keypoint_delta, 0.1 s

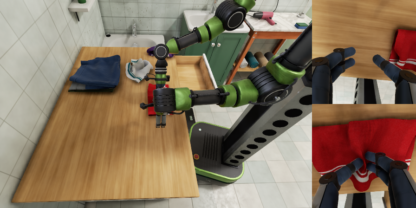R 42 676 615, 0 100 3, -5 -3 100, 4, tips 0 -10 145, 12 10 147, -12 11 147. L 37 622 403, 0 100 0, -6 0 100, 32, tips 0 25 146, 12 -24 147, -12 -24 147. Base. Camera 1564, 3 78 62, 100 -3 0

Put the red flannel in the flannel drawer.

R500485501501500504502500495t500523487i500481490m500480490 L500500500499500505500500496t500500500i500500500m500500500 B500500500
